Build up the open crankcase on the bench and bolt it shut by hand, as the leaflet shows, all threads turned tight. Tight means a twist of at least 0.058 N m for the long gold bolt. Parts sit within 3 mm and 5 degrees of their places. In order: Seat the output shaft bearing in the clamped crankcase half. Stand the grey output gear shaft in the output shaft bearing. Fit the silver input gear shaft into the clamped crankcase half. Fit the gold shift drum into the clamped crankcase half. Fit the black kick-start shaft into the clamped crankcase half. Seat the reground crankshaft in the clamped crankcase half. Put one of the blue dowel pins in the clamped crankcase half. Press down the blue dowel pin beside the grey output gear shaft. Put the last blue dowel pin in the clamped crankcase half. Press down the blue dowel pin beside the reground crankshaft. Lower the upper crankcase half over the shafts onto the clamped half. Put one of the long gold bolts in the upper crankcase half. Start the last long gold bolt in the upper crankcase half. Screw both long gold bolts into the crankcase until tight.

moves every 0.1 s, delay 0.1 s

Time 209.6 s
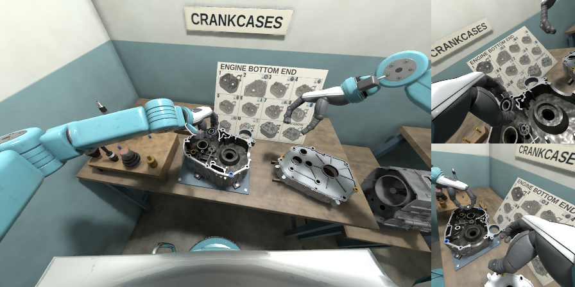C553 R564581326462585464460520589053t515513624i521581625m504581625e626549260 L496598335532594509463521410033t516478624i524431625m506429625e402563285

R500505500483506505500 L512499492501492486500
R500505500483506505500 L513499491501492486500
R500505500483506504500 L514499491501492486500e506522490
R500505500483506504500 L515500490501492486500
R499505500483506504500 L517500489501493486500t501491499
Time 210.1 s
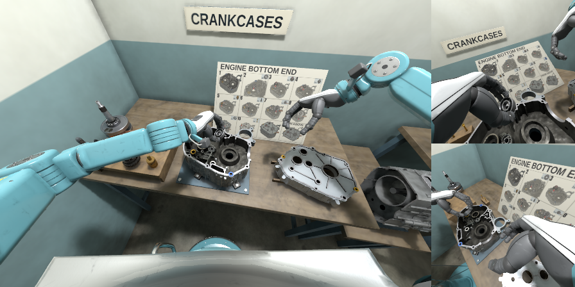C553 R563583325451568446466542584053t515513624i521581625m504581625e623551266 L502597332551584515481529406033t515478624i524431625m506429625e404575280

R499506500483506504500 L518500488501493486500
R500506499483506504500 L520500487501492486500
R500506498483507505500 L522501486500492486500
R500505498483507505500 L524501485501492486500
R499506498483506504500 L526500484501492486500e530528480
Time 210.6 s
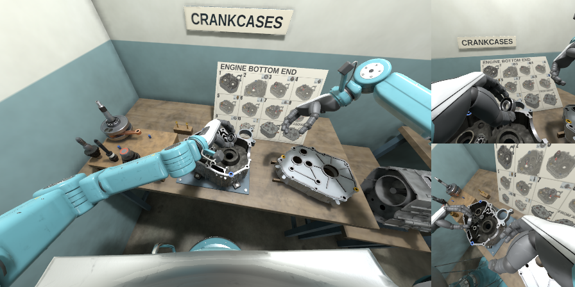C553 R562585325438542434471567569053t515513624i521581625m504581625e619554270 L514596325570567526504532405033t515478625i524431625m506429625e413590272

R498506499483506504500 L529500482501492486500e534526478
R499507498483506505500 L533501481501492487500e537522480
R499507497483506505500 L537501479501492487500t502491498e540519479
R499508497483506504500 L536500479501494488500e540516479
R498508497483506504500 L532500481501495491500e536512480
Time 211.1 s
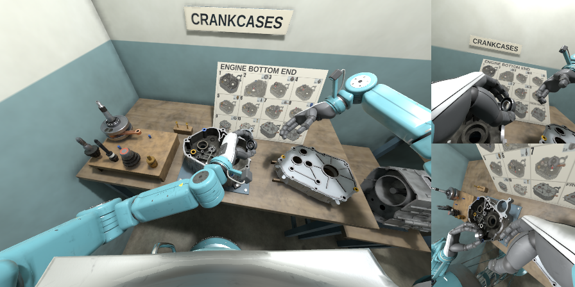C553 R561587324429517432471581550053t515513624i521581625m504581625e616558273 L528596317579550536524530408033t515478625i524431625m506429625e431603261

R498508496483506505500 L524500486501497494500
R498509495482506505500 L517499491
R497509495482506504500 L509500495500500499500
R496510495483506504500 L504500498
R495511494483506504500e499507497
